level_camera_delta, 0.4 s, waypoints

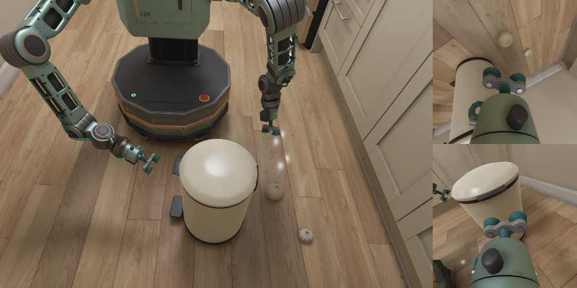R -158 775 502, 89 28 -37, -39 2 -92, 40. L 255 802 685, 14 89 -44, 70 -41 -58, 40. Camera 1104, 5 79 61, 100 -6 0

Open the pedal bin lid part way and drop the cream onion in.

R503523503494499493500 L501554496487471514500
